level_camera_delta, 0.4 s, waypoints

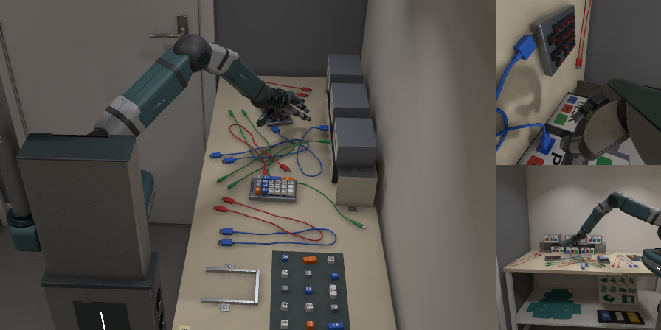R 198 1099 1748, 79 61 2, -1 -2 100, 17, tips 15 24 124, 15 69 125, 6 43 74. Base. Camera 1184, 0 60 80, 100 0 0

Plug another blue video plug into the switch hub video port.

R501501500500500500499t500500500i500500500m500500500 B545500496
